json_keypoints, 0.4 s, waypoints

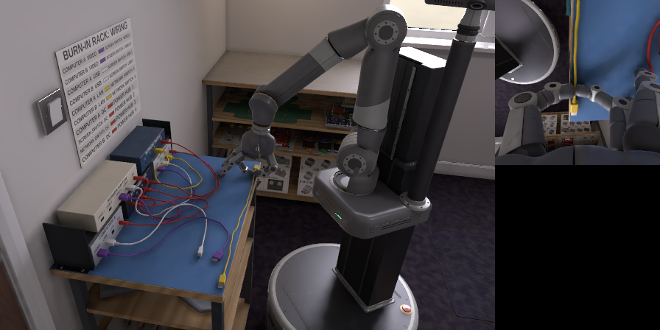R 331 -195 5, 9 -6 -99, 85 -52 11, 0, tips 0 -15 157, 30 105 172, 0 5 159, -30 106 171. Base. Camera 811 855 756, -34 -78 -52, -92 38 3
{"arm": {"points": [319.6, -188.0, 124.5, 322.1, -189.7, 4.2, 339.0, -200.1, 6.3], "thumb": [0.0, -15.1, 156.7], "index": [30.3, 105.0, 171.5], "middle": [0.0, 5.0, 159.4], "ring": [-30.3, 106.0, 170.9]}, "base": [0.0, 0.0, 0.000]}

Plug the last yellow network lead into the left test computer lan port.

{"arm": {"points": [321.5, -194.5, 180.4, 324.1, -196.3, 60.1, 341.0, -206.7, 62.2], "thumb": [0.0, -11.1, 155.7], "index": [30.3, 98.2, 174.6], "middle": [0.0, -1.9, 155.6], "ring": [-30.3, 99.8, 174.7]}}
